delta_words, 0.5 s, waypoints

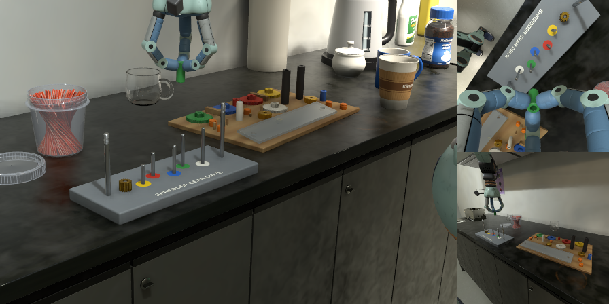R -67 263 1095, -1 100 -1, -83 0 55, 9, tips 0 -12 132, 11 6 132, -11 6 131. Base. Camera 447, 1 34 94, 100 -3 0

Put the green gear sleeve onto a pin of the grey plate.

R right 4 down 61 away 3 tipaway 0 close 9t500504498i494496496m506496496 B500500500
